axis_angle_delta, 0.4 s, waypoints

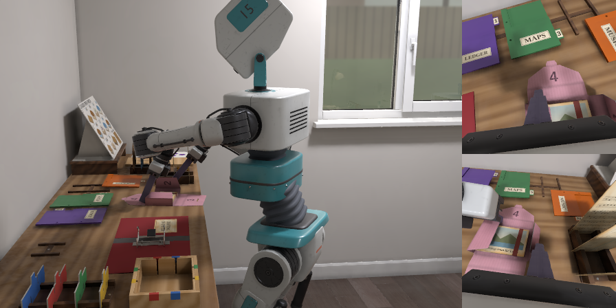R 519 -170 58, 57 24 -79, 39 -92 0, 0. L 551 10 17, 39 17 -90, 40 -92 0, 0. Base. Camera -606 1557 602, 44 -87 -21, -89 -45 0

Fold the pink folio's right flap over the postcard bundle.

right position: -1.1 3.3 -0.2; rotation: 0.00 0.03 1.00 13.1
left position: 0.0 -0.1 -0.9; rotation: -0.87 0.43 -0.26 0.5; gripper: 0.0
base: 0.0 0.0 0.0
